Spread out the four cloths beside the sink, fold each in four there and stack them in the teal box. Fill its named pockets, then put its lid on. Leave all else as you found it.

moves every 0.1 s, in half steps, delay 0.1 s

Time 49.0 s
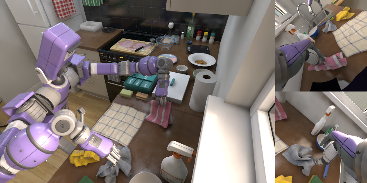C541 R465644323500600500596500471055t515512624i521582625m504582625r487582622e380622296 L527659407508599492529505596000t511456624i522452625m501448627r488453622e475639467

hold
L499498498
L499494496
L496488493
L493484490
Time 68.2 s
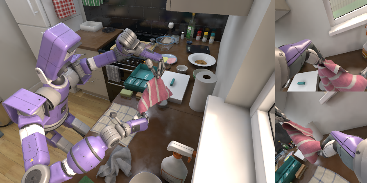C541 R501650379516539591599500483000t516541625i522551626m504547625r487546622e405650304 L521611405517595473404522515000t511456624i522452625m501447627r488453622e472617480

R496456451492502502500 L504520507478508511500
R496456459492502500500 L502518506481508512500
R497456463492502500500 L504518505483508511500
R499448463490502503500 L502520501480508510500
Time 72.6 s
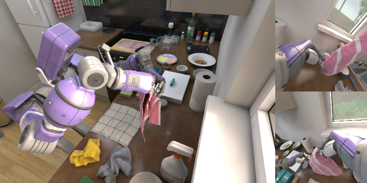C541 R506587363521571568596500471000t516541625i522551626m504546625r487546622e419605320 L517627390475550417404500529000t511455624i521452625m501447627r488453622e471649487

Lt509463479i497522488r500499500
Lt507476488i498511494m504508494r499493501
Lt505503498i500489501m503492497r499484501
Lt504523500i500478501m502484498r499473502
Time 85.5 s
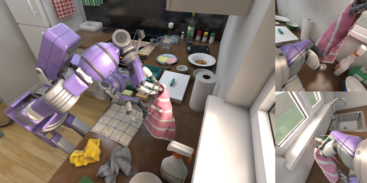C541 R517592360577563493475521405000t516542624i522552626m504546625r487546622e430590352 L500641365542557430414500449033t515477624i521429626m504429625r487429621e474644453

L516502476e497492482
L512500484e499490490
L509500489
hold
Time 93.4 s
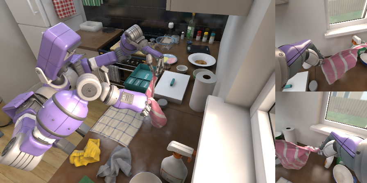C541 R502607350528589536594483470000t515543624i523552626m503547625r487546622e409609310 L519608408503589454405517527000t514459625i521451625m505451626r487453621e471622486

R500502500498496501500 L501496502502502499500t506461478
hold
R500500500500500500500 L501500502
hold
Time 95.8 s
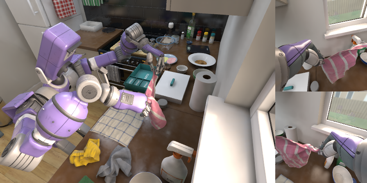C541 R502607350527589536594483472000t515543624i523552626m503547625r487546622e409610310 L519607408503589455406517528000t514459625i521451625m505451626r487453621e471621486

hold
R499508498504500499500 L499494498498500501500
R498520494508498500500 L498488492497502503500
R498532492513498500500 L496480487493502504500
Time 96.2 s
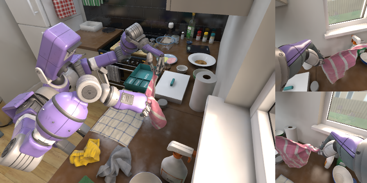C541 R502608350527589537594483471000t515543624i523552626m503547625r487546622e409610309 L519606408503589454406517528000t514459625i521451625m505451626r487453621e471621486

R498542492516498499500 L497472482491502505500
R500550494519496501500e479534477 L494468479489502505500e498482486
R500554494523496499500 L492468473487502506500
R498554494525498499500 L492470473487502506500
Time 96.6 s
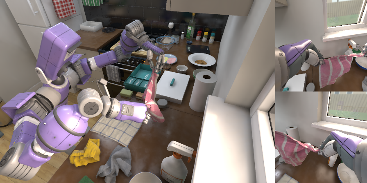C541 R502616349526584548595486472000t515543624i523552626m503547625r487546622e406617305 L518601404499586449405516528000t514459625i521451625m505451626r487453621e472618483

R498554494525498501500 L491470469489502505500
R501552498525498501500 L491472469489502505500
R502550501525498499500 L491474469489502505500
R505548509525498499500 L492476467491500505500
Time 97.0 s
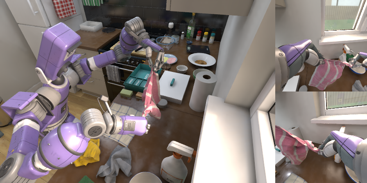C541 R502627349526574563595491471000t515543624i523552626m503547626r487546622e401626301 L516595397494581442405514529000t514459625i521451625m505451626r487453621e472615478

R505546515525498501500 L489476464491500505500
R506542521523498501500 L490480466491502505500
R509538524521498500500 L490484467491502505500
R509532524518500499500 L491486471493500504500
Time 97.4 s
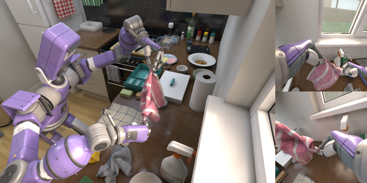C541 R503636352525561575596497471000t515543624i523552626m503547626r487546622e400634300 L514590389491577437405512528000t514459625i521451625m505451626r487453621e472613472

R506526521516500499500 L493488477497500503500
R505516515512500498500 L495492483497500503500
R503512511508500500500 L497494489
R502506506
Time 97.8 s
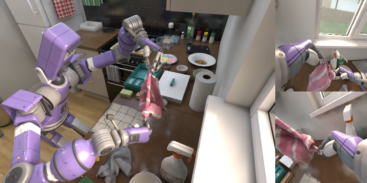C541 R504641357525551582596499471000t515543624i523552626m503547626r487546622e400638301 L512587384488574434405510528000t514459625i521451625m505451626r487453621e472611468

hold
L500500500
hold
hold
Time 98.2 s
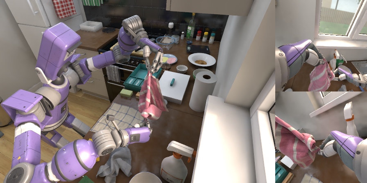C541 R504642358525550583596500471000t515543624i523552626m503547626r487546622e400639301 L512587383488574434405510528000t514459625i521451625m505451626r487453621e472611467

Rt505532482i496477489m502491494r500503500
Rt502512493i498494496m501505498r500508500
Rt500487500i499513499m501522502r499524502
Rt501478501i499519499m501520501r500520501
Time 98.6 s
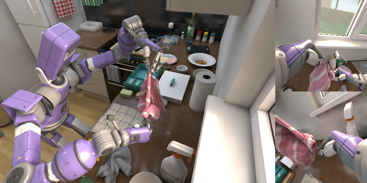C541 R504642358525550583596500471000t514544624i522553626m502548625r487549622e400639301 L512587383488574434405510528000t514459625i521451625m505451626r487453621e472611467

Rt501474502i499520499m501516500r500516500
R500500500t500485501i499512500m501510499r501507498
Rt500495500i500503500m500506500
Rm500503500
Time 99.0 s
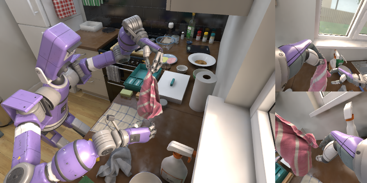C541 R504642358525550583596500471037t515520624i521574625m504571625r488572622e400639301 L512587383488574434405510528000t514459625i521451625m505451626r487453621e472611467

Rt500501500
hold
hold
hold
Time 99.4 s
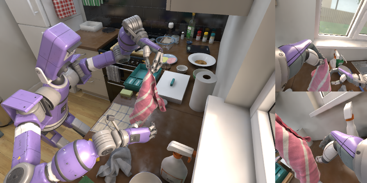C541 R504642358525550583596500471037t515521624i521572625m504572625r488573621e400639301 L512587383488574434405510528000t514459625i521451625m505451626r487453621e472611467

hold
hold
R497500497
R495500491
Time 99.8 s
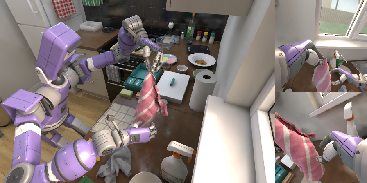C541 R504642358525550583596500471036t515521624i521572625m504572625r488573621e400639301 L512587383488574434405510528000t514459625i521451625m505451626r487453621e472611467

R491500484
R487500477
R483500470
R480500466e472496490
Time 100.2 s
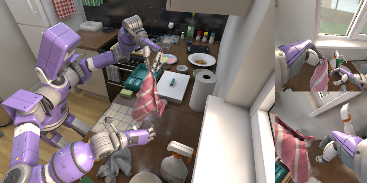C541 R503642355525550583596500471036t515521624i521572625m504572625r488573621e398639300 L512587383488574434405510528000t514459625i521451625m505451626r487453621e472611467

R478504469
R479506473
R478514475502500499500
R477520478
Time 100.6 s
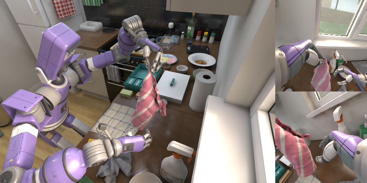C541 R498643348525550583596500471036t515521624i521572625m504572625r488573621e392639298 L512587383488574434405510528000t514459625i521451625m505451626r487453621e472611467

R478524482504500499500
R482524489
R487522491
R492516494502500499500
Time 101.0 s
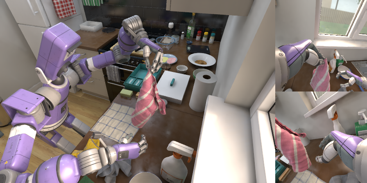C541 R493648344526548584596500471036t515521624i521572625m504572625r488573621e385642296 L512587383488574434405510528000t514459625i521451625m505451626r487453621e472611467

R495508497
hold
hold
hold
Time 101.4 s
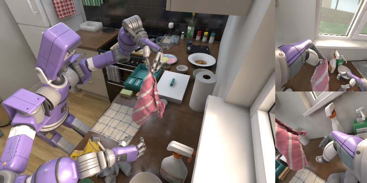C541 R492650343526547584596500471036t515521624i521572625m504572625r488573621e384642296 L512587383488574434405510528000t514459625i521451625m505451626r487453621e472611467

hold
hold
hold
hold
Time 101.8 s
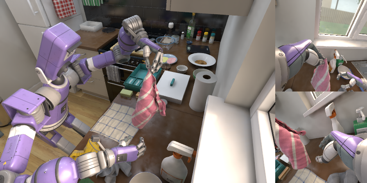C541 R492650344526547584596500471036t515521624i521572625m504572625r488573621e384642296 L512587383488574434405510528000t514459625i521451625m505451626r487453621e472611467

hold
hold
hold
hold
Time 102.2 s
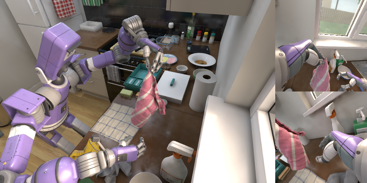C541 R492650344526547584596500471036t515521624i521572625m504572625r488573621e384642296 L512587383488574434405510528000t514459625i521451625m505451626r487453621e472611467

hold
hold
hold
hold
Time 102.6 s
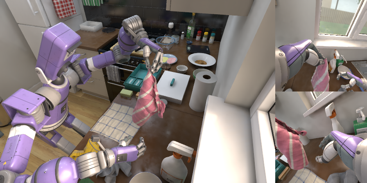C541 R492650344526547584596500471036t515521624i521572625m504572625r488573621e384642296 L512587383488574434405510528000t514459625i521451625m505451626r487453621e472611467

hold
hold
hold
hold
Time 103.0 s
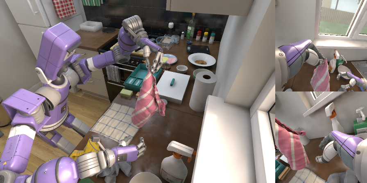C541 R492650344526547584596500471036t515521624i521572625m504572625r488573621e384642296 L512587383488574434405510528000t514459625i521451625m505451626r487453621e472611467

hold
hold
hold
hold
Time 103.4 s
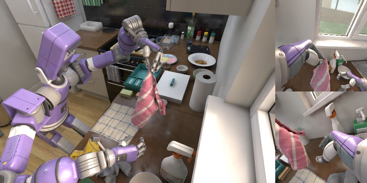C541 R492650344526547584596500471036t515521624i521572625m504572625r488573621e384642296 L512587383488574434405510528000t514459625i521451625m505451626r487453621e472611467

hold
hold
hold
hold
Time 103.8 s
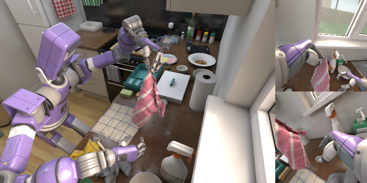C541 R492650344526547584596500471036t515521624i521572625m504572625r488573621e384642296 L512587383488574434405510528000t514459625i521451625m505451626r487453621e472611467

hold
hold
hold
hold
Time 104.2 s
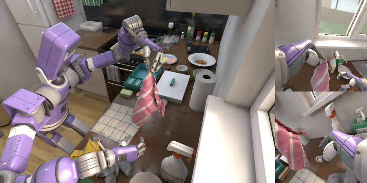C541 R492650344526547584596500471036t515521624i521572625m504572625r488573621e384642296 L512587383488574434405510528000t514459625i521451625m505451626r487453621e472611467

hold
hold
hold
hold
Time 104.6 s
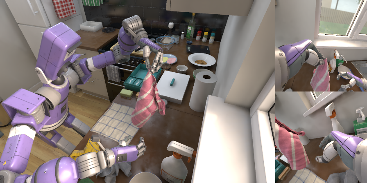C541 R492650344526547584596500471036t515521624i521572625m504572625r488573621e384642296 L512587383488574434405510528000t514459625i521451625m505451626r487453621e472611467

hold
hold
hold
hold
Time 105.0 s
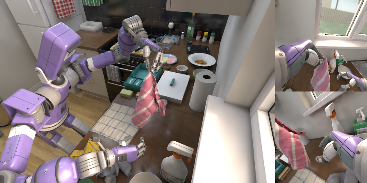C541 R492650344526547584596500471036t515521624i521572625m504572625r488573621e384642296 L512587383488574434405510528000t514459625i521451625m505451626r487453621e472611467

hold
hold
hold
hold
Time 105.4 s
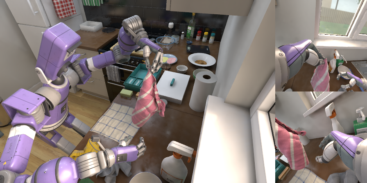C541 R492650344526547584596500471036t515521624i521572625m504572625r488573621e384642296 L512587383488574434405510528000t514459625i521451625m505451626r487453621e472611467

hold
hold
L498500501499504498500
R498500499 L498500501499506498500
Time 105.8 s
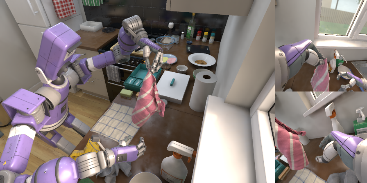C541 R492650344526547584596500471036t515521624i521572625m504572625r488573621e384642296 L512587383488574434405511528000t514459625i521451625m505451626r487453621e472611467

R496498499 L496500501501510496500
R495496497 L494500502500512494500
R494494495 L492500502500516494500
R494494495 L492500502502518493500
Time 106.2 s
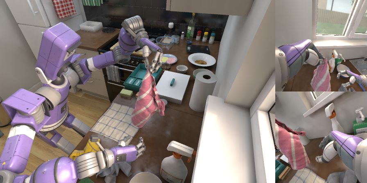C541 R491649343526547584596500471036t515521624i521572625m504572625r488573621e383642296 L511587383486574435408514536000t514459625i521451625m505451626r487453621e472612468

R495496497 L492500502502518493500
R493496498 L492500502502518491500
R493494498 L492502502502518491500
R495494497 L492502500500518492500
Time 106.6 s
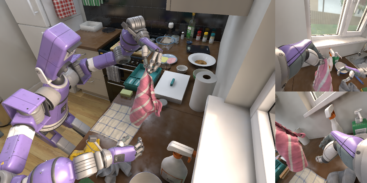C541 R490648342526547584596500471036t515521624i521572625m504572625r488573621e382641295 L509587384482576438415519548000t514459625i521451625m505451626r487453621e473613467

R494496495 L492500500500518492500
R493496496 L492500502502520491500
R493494496 L492500502502520491500
R493494498 L492500502502518493500
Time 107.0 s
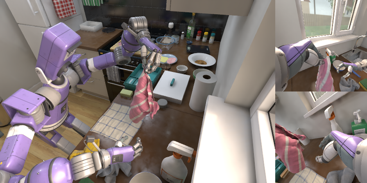C541 R489647342526547584596500471036t515521624i521572625m504572625r488573621e381641295 L507587384478578441424524560000t514459624i521451625m505451626r487453621e473614467

R495496497 L492500502502518493500
R495496497 L492500502500518492500
R494496495 L492500502500518492500
R493494496 L490500501502518491500
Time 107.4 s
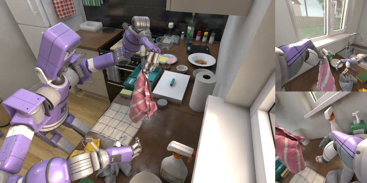C541 R487646341526547584596500471036t515521624i521572625m504572625r488573621e379641295 L505588385475580445434528570000t514459624i521451625m505450626r487453621e473615466

R493494496 L490500501502518491500
R493494498 L492500500502518491500
R495496497 L492502502502520493500
R494496495 L492500502502518493500
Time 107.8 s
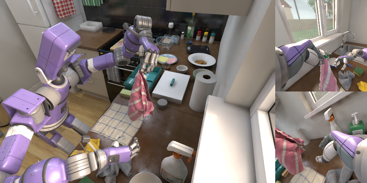C541 R486645340526547584596500471036t515521624i521572625m504572625r488573621e378640295 L503588385473582450446531579000t514459624i521451625m505450626r487453621e473614464

R494496495 L492500502502518491500
R493494498 L490500501502518491500
R493494498 L492500500500518492500
R493494498 L492500502500518492500
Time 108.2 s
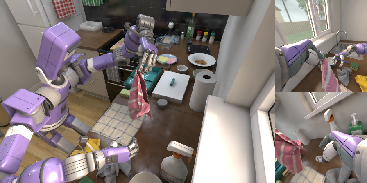C541 R485644340526547584596500471036t515521624i521572625m504572625r488573621e377640295 L501588386472584454459533585000t514459624i521451625m505450626r487453621e473613461

R495496497 L492500502502518491500
R495496497 L492500500502516493500
R495496497 L492500500501514496500
R495496497 L494500502501512496500
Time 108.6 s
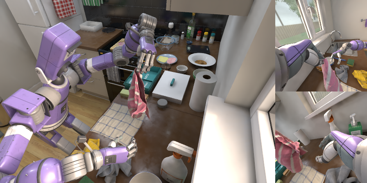C541 R483643339526547584596500471036t515521624i521572625m504572625r488573621e376639295 L500588386471586458472534590000t513458624i521451625m505450626r487453621e472611459

L496500501501508496500
L498500501501506498500
R500500500
hold
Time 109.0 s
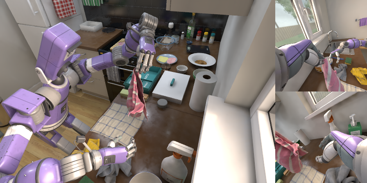C541 R483642339526547584596500471036t515521624i521572625m504572625r488573621e375639294 L499588387470587461478534592000t513458624i521451625m505450626r487453621e471610458

hold
hold
hold
hold
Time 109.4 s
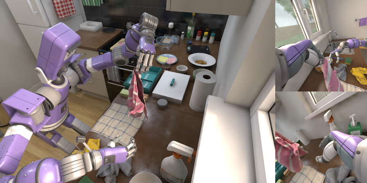C541 R483642339526547584596500471036t515521624i521572625m504572625r488573621e375639295 L499588387470587461478534592000t513458624i521451625m505450626r487453621e471610457

hold
hold
hold
hold
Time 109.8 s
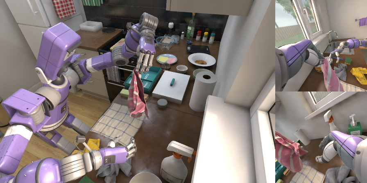C541 R483642339526547584596500471036t515521624i521572625m504572625r488573621e375639294 L499588387470587461478534592000t513458624i521451625m505450626r487453621e471610457

hold
hold
hold
hold
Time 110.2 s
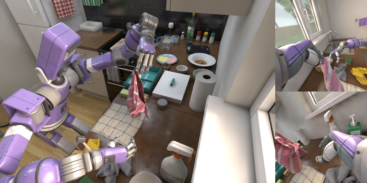C541 R483642339526547584596500471036t515521624i521572625m504572625r488573621e375639294 L499588387470587461478534592000t513458624i521451625m505450626r487453621e471610457

hold
R499498504502500499500t500501500i500499500m500499500r500496500
R500494513506500498500t500510498i500495499m500497499
R501490523510500497500t500502500i500498500m500498500r500499500
R502488529511500497500t500506499i500497500r500499500
